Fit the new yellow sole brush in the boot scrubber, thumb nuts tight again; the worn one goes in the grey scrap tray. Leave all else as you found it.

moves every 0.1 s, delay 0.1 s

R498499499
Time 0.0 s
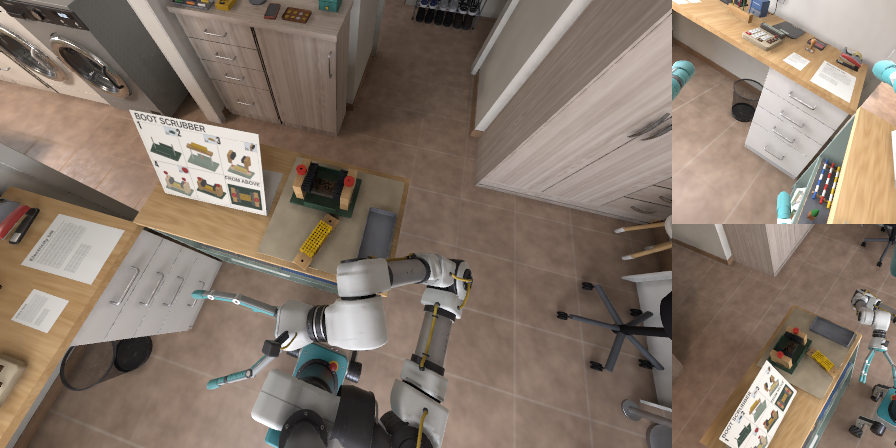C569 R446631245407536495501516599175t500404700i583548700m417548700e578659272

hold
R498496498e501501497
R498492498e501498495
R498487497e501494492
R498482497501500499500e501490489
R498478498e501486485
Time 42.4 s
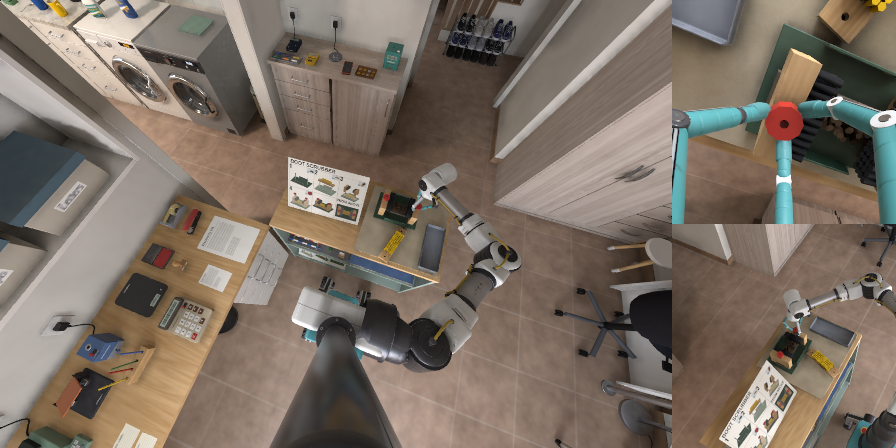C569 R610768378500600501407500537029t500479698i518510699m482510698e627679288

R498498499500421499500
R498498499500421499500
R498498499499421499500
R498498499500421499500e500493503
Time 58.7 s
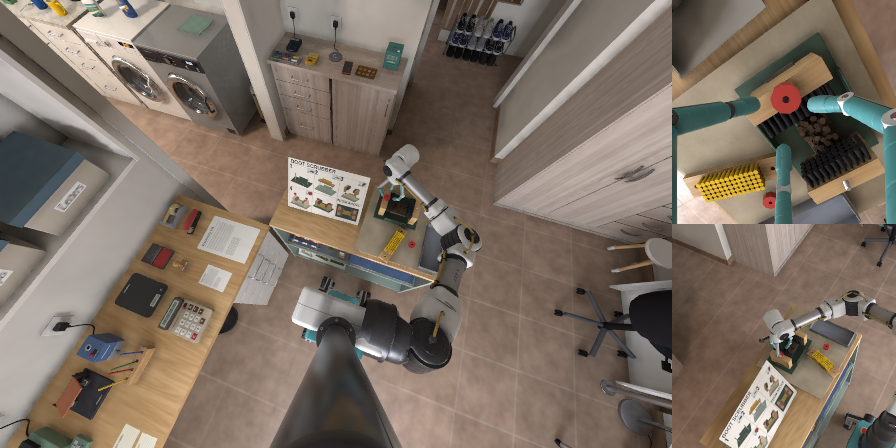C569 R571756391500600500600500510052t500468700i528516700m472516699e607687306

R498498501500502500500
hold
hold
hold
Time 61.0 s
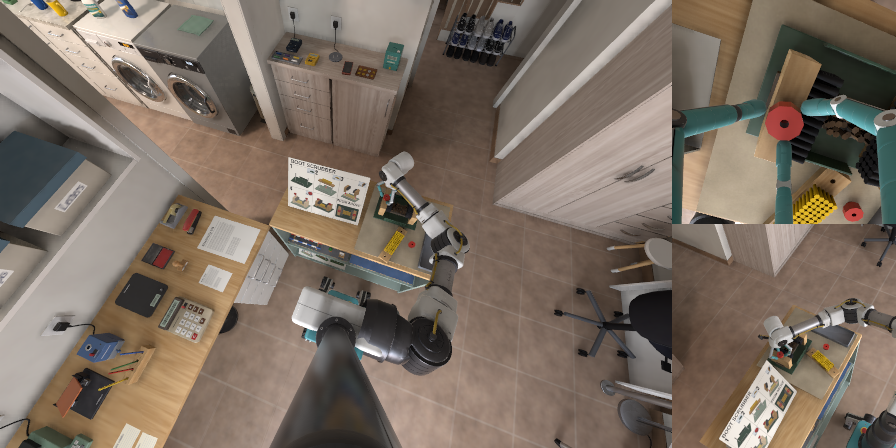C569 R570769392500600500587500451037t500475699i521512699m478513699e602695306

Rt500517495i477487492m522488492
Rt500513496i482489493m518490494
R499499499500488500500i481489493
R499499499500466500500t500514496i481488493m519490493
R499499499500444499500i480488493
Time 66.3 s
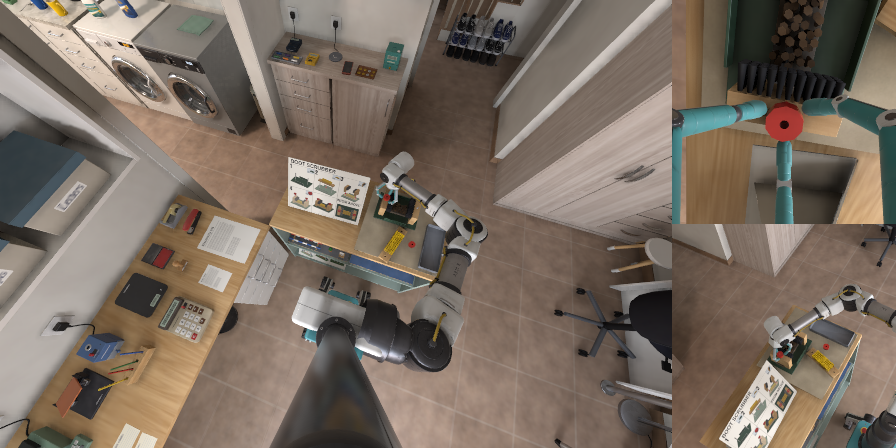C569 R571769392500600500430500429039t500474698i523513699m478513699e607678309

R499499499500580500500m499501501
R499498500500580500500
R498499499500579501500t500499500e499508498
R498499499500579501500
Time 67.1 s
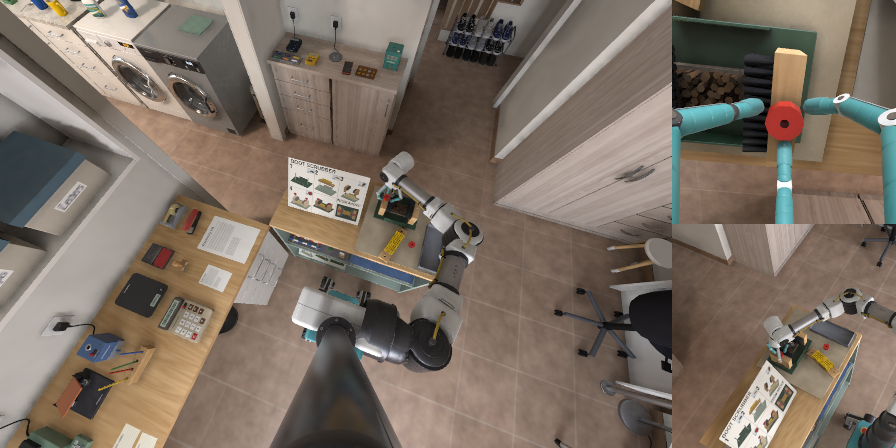C569 R571769392500600500436500576044t500472699i524514699m476515700e606683308

R499499500500579500500e497510498
R499498500501579500500
R499499499501579500500
R499499499501580500500e497511498
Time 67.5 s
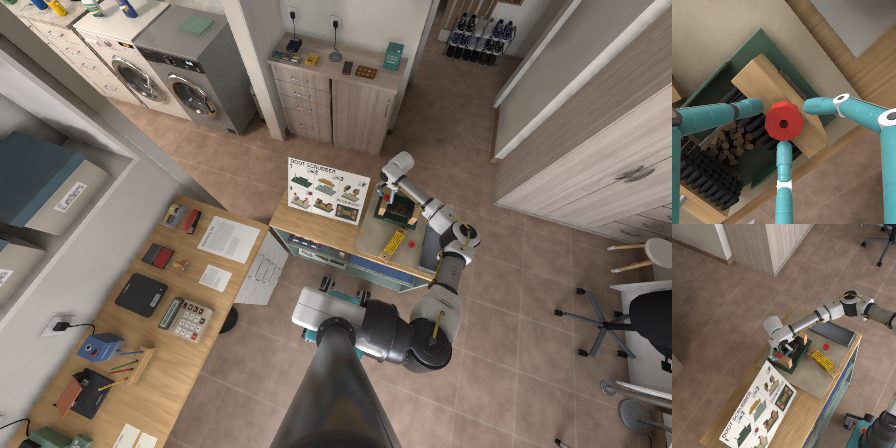C569 R571769392500600500513500599044t500472699i524514699m476515700e606686308

R499499499500580500500
R498499499500580500500
R498499499500580500500
R498499499501579500500e495513498
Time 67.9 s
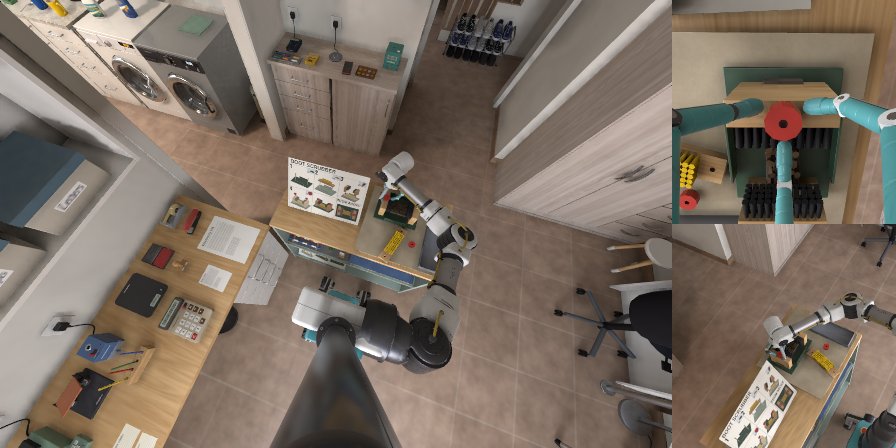C569 R571769392500600500582500557044t500472699i524514699m476515700e604689307

R499499499501579500500
R499498499501575500500
R499499499500557500500
hold
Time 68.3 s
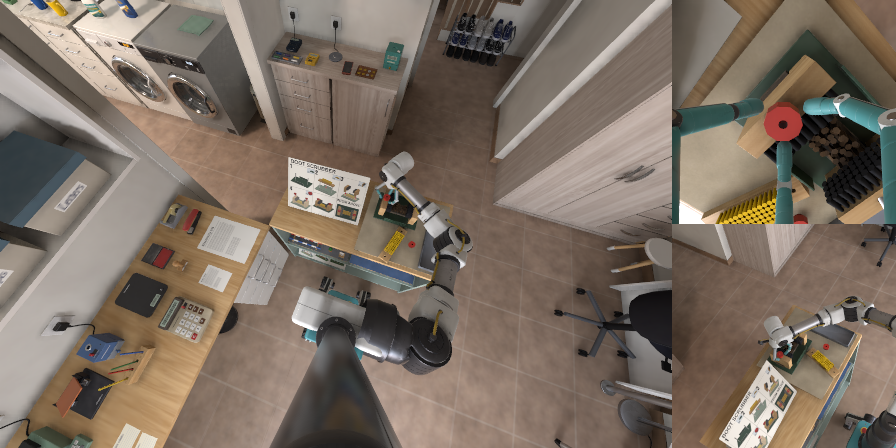C569 R571769392500600500598500478044t500472699i524514699m476515700e603694306

hold
hold
hold
hold
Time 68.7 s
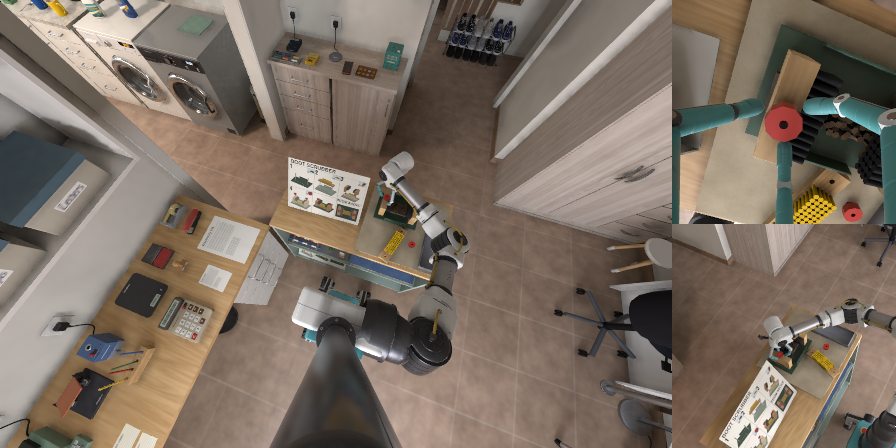C569 R571769392500600500587500451044t500472699i524514699m476515700e602696306

Rt500502501i498499501m502498500
R498499499500499500500t500504501i497498501m504497500
Rt500505500i496498500m504497500
R498499499500498500500t500506500i495497500m505497500
R499499499500497500500t500507498i492495498m507496498
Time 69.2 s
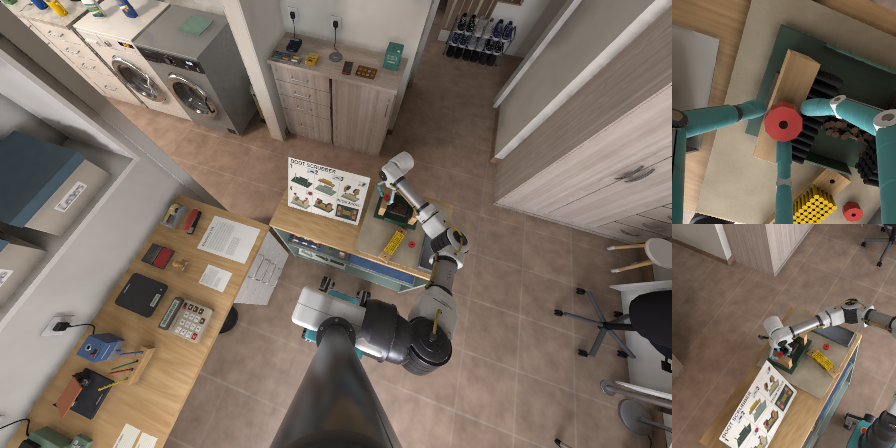C569 R571769392500600500587500451036t500475700i521512700m479512700e602696306

R499498499500492500500t500513495i484491494m516491494
R499498499500474500500t500518494i478487491m522487491e504492501
R499498499500452500500t500517495m521488492
R499498499500435500500t500518495i477486491m524487491
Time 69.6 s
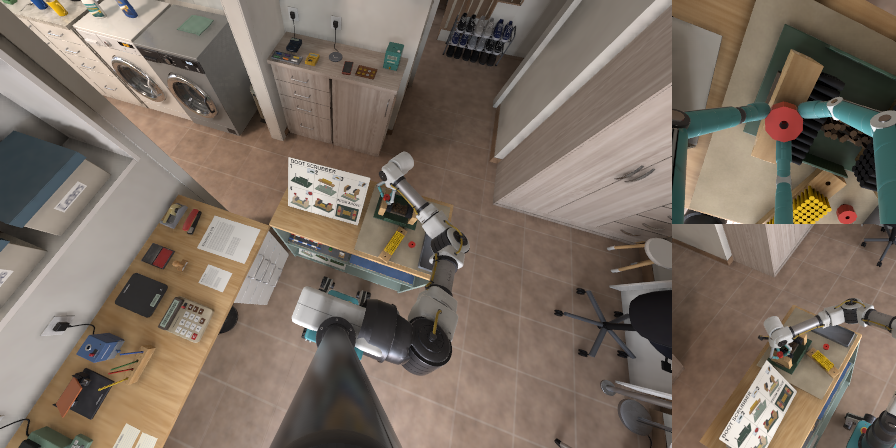C569 R570769392500600500591500459030t500479699i518511699m481510699e602695306

R499497499500426500500t500519494i476485490m525487490e506485503
R499497499500423500500m526487490
R499497499500422500500t500520493i475484489
R499497499500421500500m527486489e504486503
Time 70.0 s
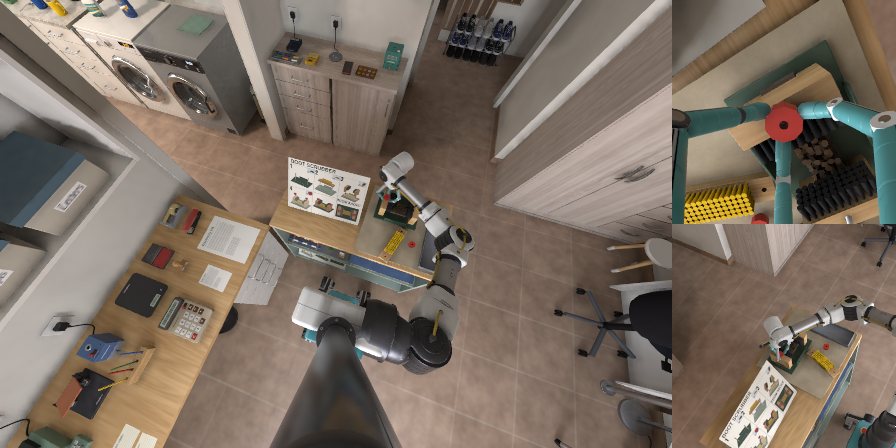C569 R571769392500600500596500527029t500479699i518511699m481510699e604691306

R499497499500421500500i474484489
R499497499500421500500
R499497500500421500500e503487502
R499497500500421499500
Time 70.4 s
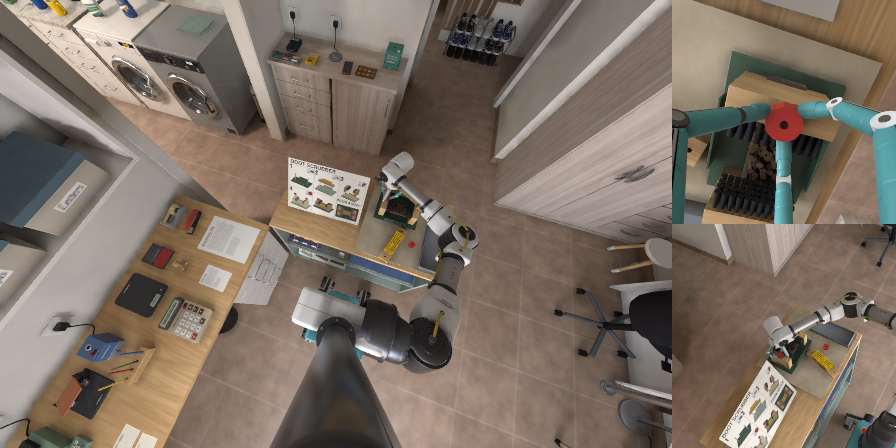C569 R570769392500600500545500589029t500479698i518511699m482510699e605687307

R499497500500421499500
R499497500500421499500e501488503
R499497500500421500500
R499497500500420500500
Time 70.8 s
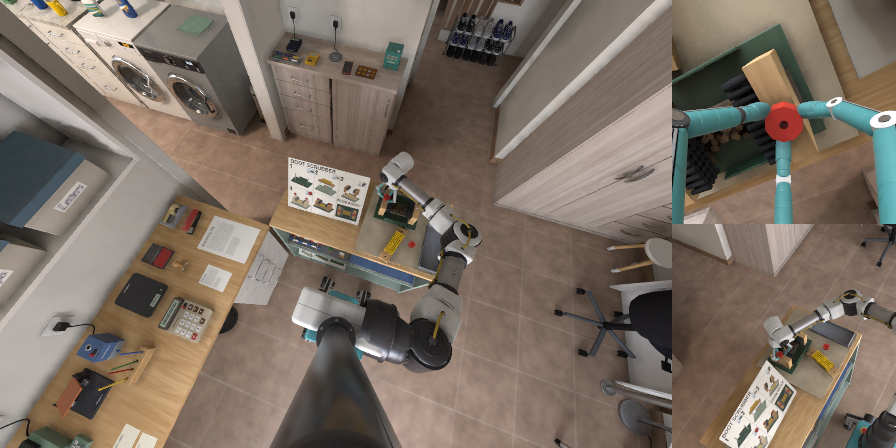C569 R571769392500600500465500594029t500479698i518511699m482510699e606684308

R499497500500420500500
R498497499500420499500e500489504
R498497500500421499500
R498497500500421499500
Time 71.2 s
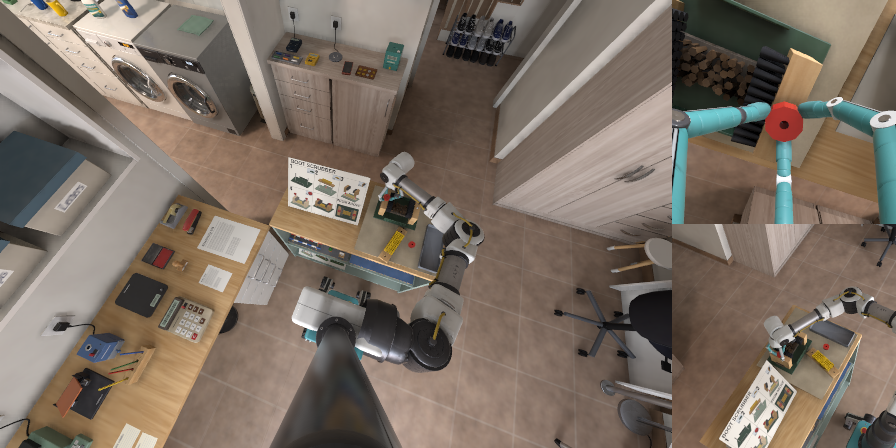C569 R570769392500600500407500537029t500479698i518511699m482510699e607682308

R498497499500421499500i474483489m527486489
R498497499500421499500e499492504
R498497499500421499500
R498497499500421499500
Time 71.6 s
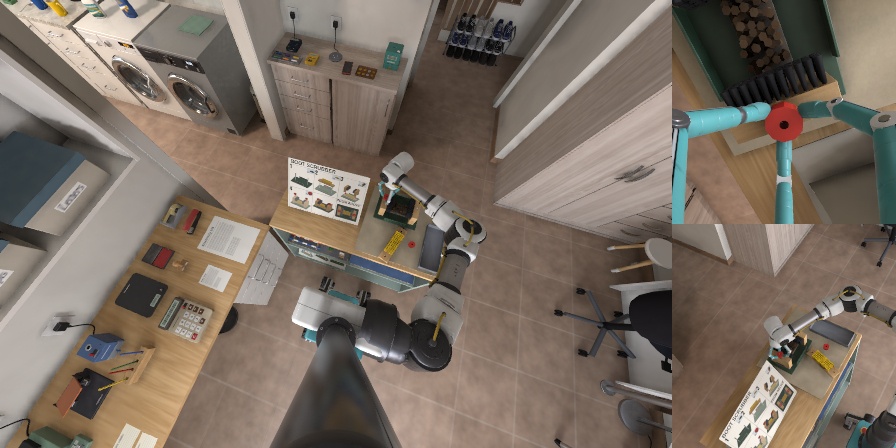C569 R570769392500600500410500457029t500479698i518511699m482510699e607679309

R498497499500421500500
R498497499500421500500e499492503
R498497499500424499500
R498497499500443499500
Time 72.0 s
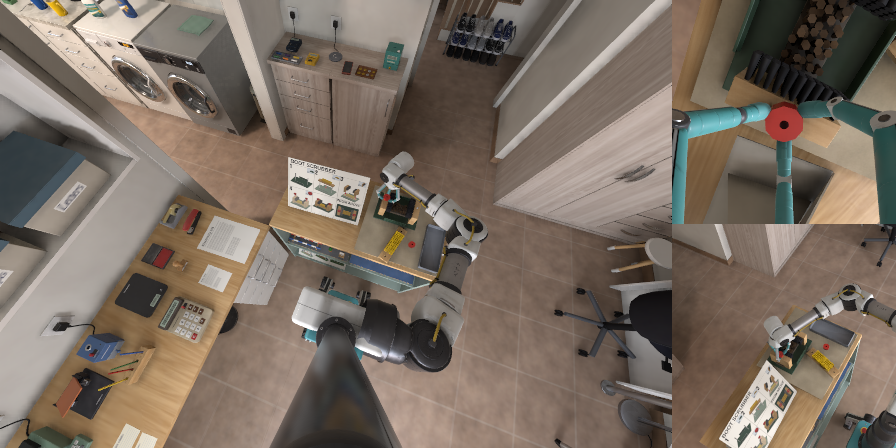C569 R570769392500600500470500405029t500479698i518510699m482511699e607677309

hold
hold
hold
hold
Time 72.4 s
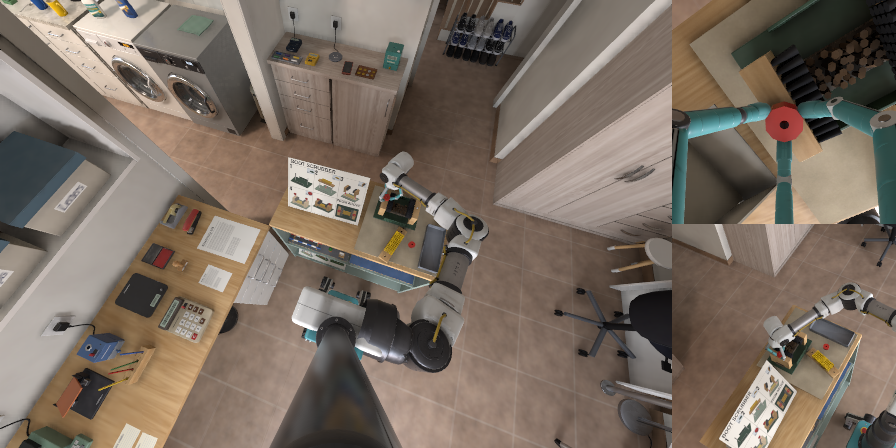C569 R570769392500600500518500402029t500479698i518511699m482511699e606675310

hold
Rt500515496i480487492m521489492
Rt500505499i493496498m507496498
R499497499500501500500t500499500i501500500m499500500
R499497499500505500500t500499500i501501500m499501500
R499498499500525500500t500498500i501501500m499501500
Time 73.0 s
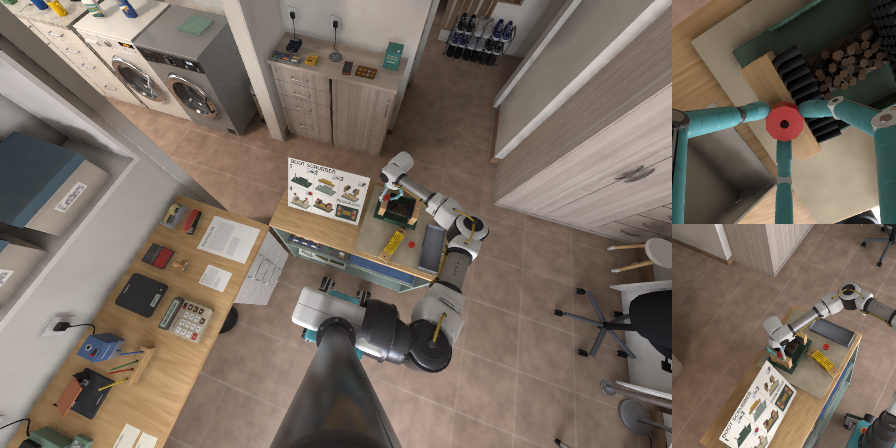C569 R570769392500600500519500402033t500478699i520512699m481511699e607675310

R499498499500547500500t500498500i501501500m498501500
R499499499500565500500t500497500i503501500m497501500e500505498
R499499499500574500500
R499499499500577500500i502501500m498501500
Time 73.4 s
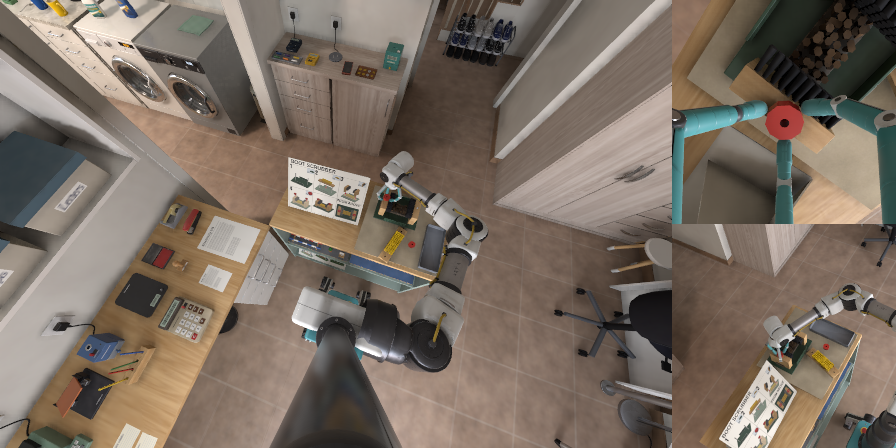C569 R570769392500600500473500404039t500475699i523513700m478513699e607676310

R499499499500579500500t500498500i501501500m498501500e499506499
R499499499501579500500
R499499500501580500500
R498499499500579500500
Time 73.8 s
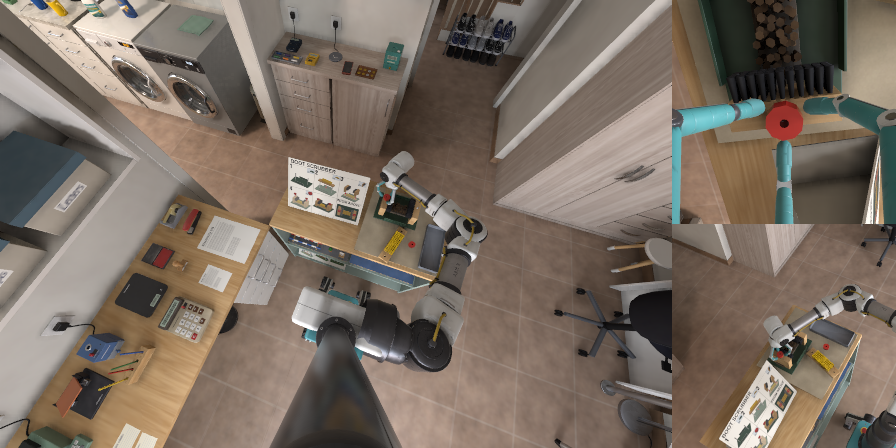C569 R570768392500600500411500454043t500472699i524514700m476514699e607678309

R498499499500580500500e497508500
R498498499500579500500t500499501
R498499499500580500500
R499499499501579501500e499509499
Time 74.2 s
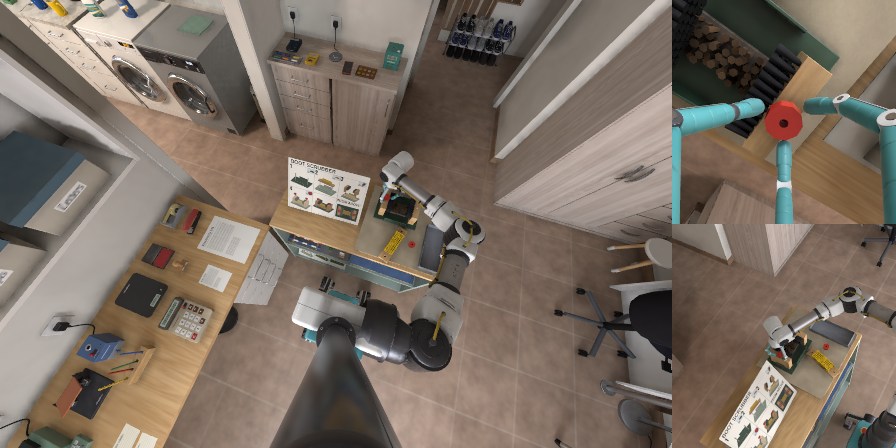C569 R570768392500600500406500534044t500472700i524514700m476514699e607680309

R499499499501580500500
R499499500501580500500
R499499499500580500500e497509499
R499499499500579501500
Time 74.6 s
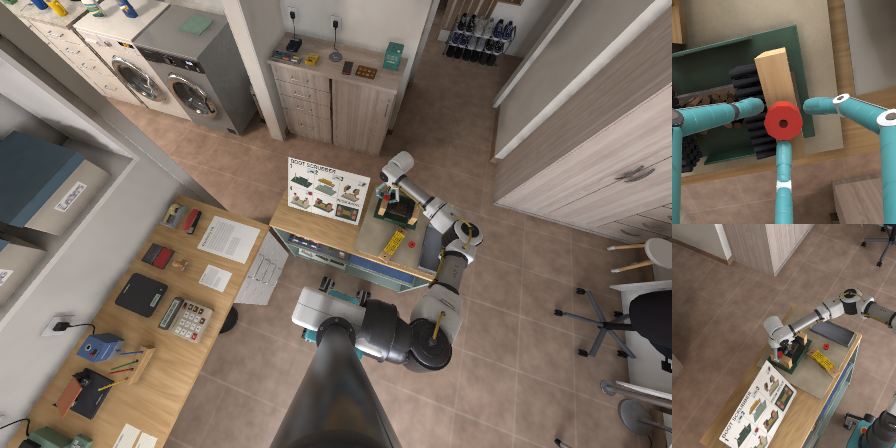C569 R570768392500600500462500593044t500471700i524514700m476514699e606683308

R499498499500579501500
R499499499500579500500e497510497
R499499499500580500500
R499499500500580500500
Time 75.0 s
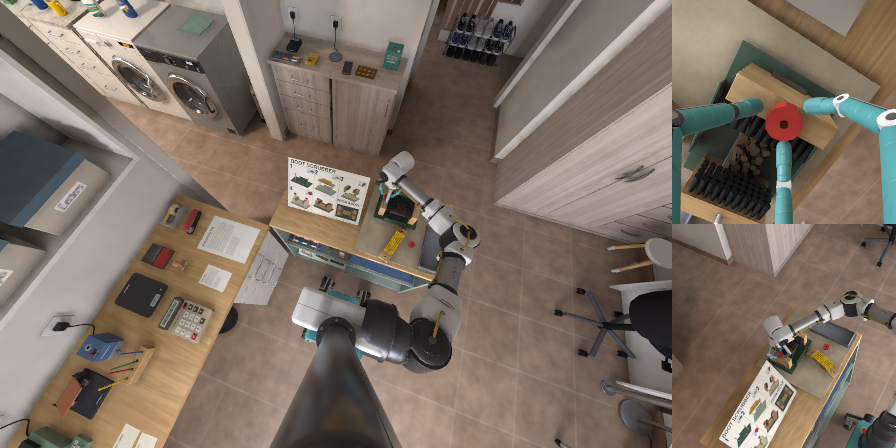C569 R570768392500600500543500590044t500471700i524514700m476514699e606686307

R498499500501580500500e496512498
R498499499501579500500
R498498499501579500500
R498498499500579500500e494513498
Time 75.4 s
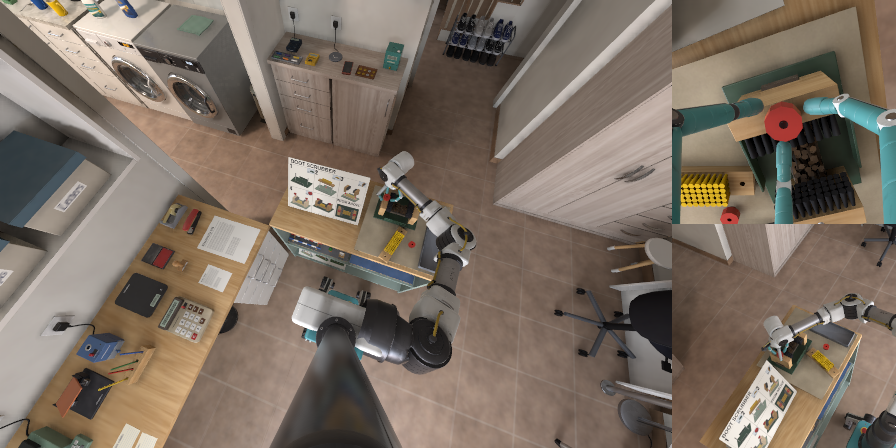C569 R570768392500600500596500529044t500471700i524514700m476514699e604690307

R499499499500576500500
R499499499500557500500
hold
hold
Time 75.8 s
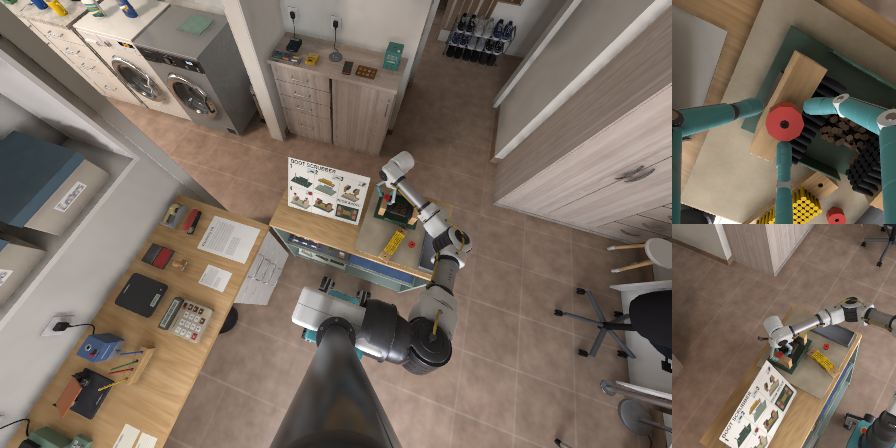C569 R570768392500600500591500458044t500471700i524514700m476514699e603694306

hold
hold
hold
Rt500504500i497499500m502499500
Rt500506500i495497500m504498500
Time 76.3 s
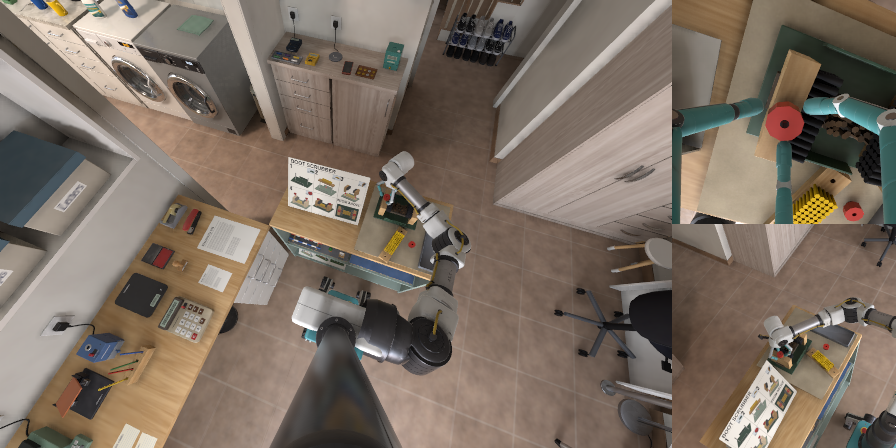C569 R570768392500600500587500451044t500471700i524514700m476514699e603695306

R499499499500499500500t500506500m504497500
R499499499500498500500t500504500i496498500m504497500
R499499499500497500500t500504499i495497499m504498499
R499499499500492500500t500509497i488493496m511494497
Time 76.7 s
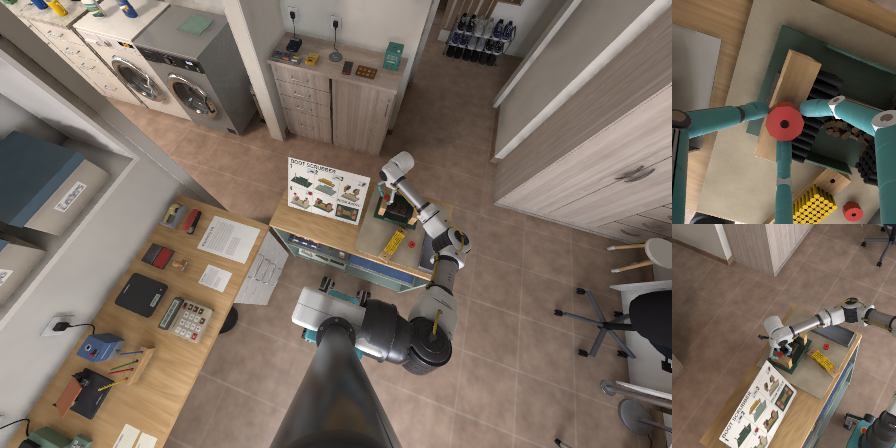C569 R570768392500600500587500451034t500477700i520512700m479512700e603695306

R499499499500474499500t500514495i482490493m516491494
R499498499500452499500i482490493m516491494e503489503
R499498499500435499500i484489494m517492494
R499498499500426500500t500514496i483487494m518492494
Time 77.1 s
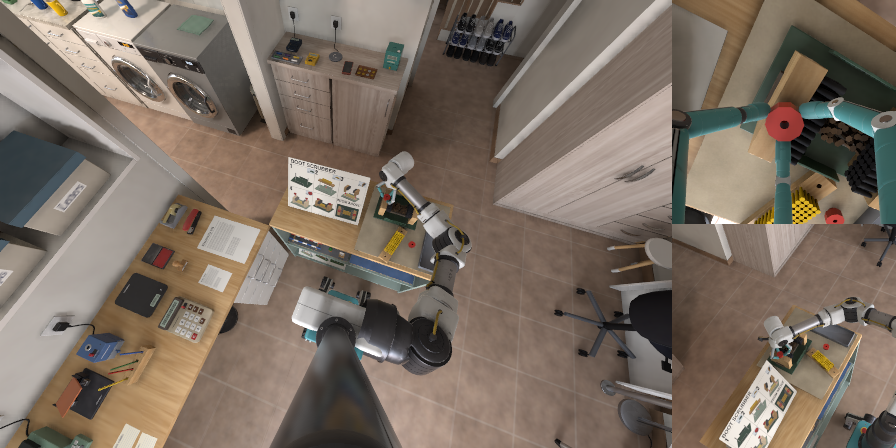C569 R570769392500600500596500471030t500479699i518512699m480510699e603694306

R499498499500423500500t500515495i481486493m520491493e505485504
R499498499500422500500i483487493m519491493
R499498500500421500500
R499498500500421500500t500514496
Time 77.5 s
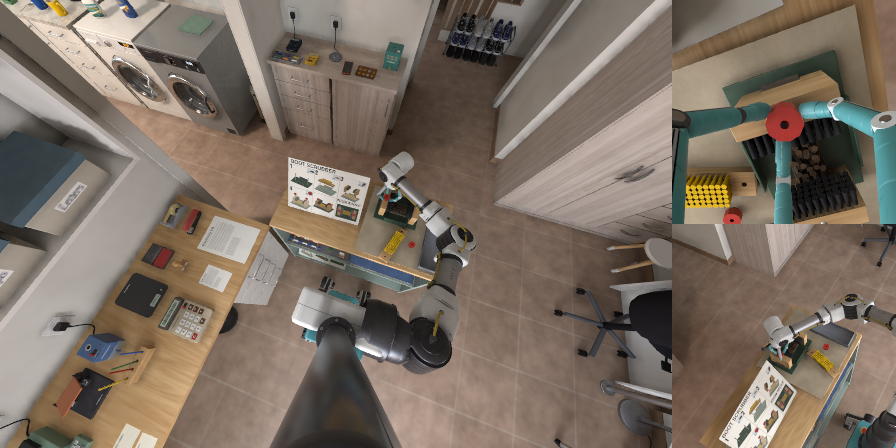C569 R570769392500600500589500546030t500479699i518511699m481510699e605690307

R499498500500421499500e502486505
R499498500500421499500
R499498500500421499500t500517495i480486492m522491492
R499498500500421500500t500519494i477484491m525489491
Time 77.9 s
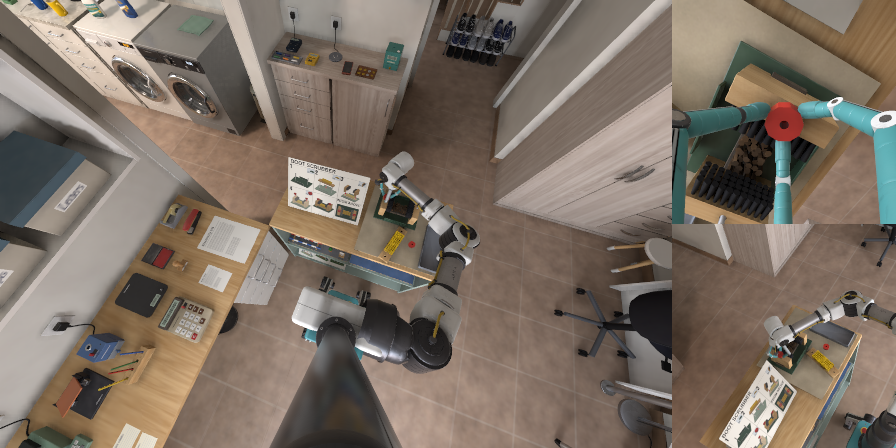C569 R570769392500600500526500597030t500479699i518511699m481510699e606686307

R499498500500421500500t500517495i480486492m522491492e501489504
R499498500500420500500t500519494i477484491m524489491
R498498500500420499500t500516495i480486492m522491492
R498498500500421499500t500515496i481487493m520492493
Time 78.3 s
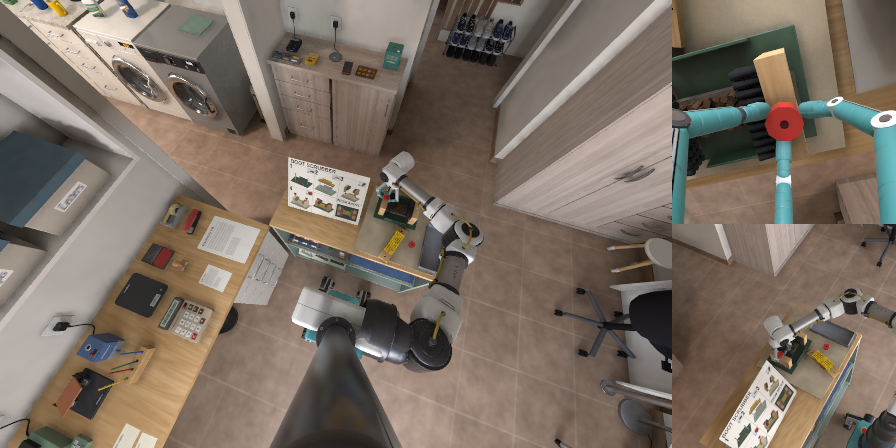C569 R570769392500600500447500585030t500479699i519511699m481510699e607682308

R498498500500421499500t500517494i478485491m523490491e500489503
R498498500500421499500t500514496i482488494m518492494
R498498499500421499500t500515495i481487492m520491493
R498498499500421499500t500516495i479486492m521490492
